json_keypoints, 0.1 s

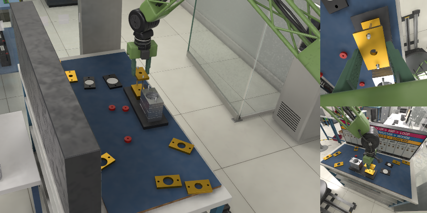R 945 -290 131, -1 1 -100, -70 -71 0, 48. Base. Camera 423 884 973, 27 -74 -62, -91 -40 9
{"arm": {"points": [945.4, -291.7, 250.5, 968.4, -266.1, 130.7, 920.8, -314.1, 130.4]}, "base": [0.0, 0.0, 0.000]}

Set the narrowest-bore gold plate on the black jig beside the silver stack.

{"arm": {"points": [945.4, -291.7, 239.5, 964.9, -269.6, 119.7, 924.3, -310.6, 119.4]}, "base": [0.2, -0.1, 0.000]}
